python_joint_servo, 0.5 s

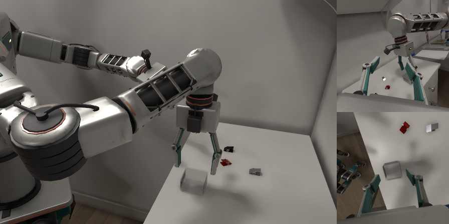R joints 71 64 -56 88 -146 126 110, 567 -523 79, 0 0 -100, 71 -71 0, 87. L joints 78 -11 -80 60 -58 15 -90, 599 -375 228, 17 -98 -8, -88 -11 -47, 88. Torso joints 233. Camera 264 -975 485, 40 82 -42, 90 -44 0
right.servo_j([1.240, 1.119, -0.974, 1.535, -2.544, 2.198, 1.923])
right.gripper.move(0.087)
left.servo_j([1.368, -0.200, -1.392, 1.041, -1.009, 0.269, -1.571])
left.gripper.move(0.088)
torso.move(0.233)

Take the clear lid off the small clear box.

right.servo_j([1.239, 1.119, -0.974, 1.535, -2.544, 2.198, 1.923])
left.servo_j([1.449, -0.179, -1.871, 1.076, -0.314, -0.431, -1.132])
left.gripper.move(0.085)
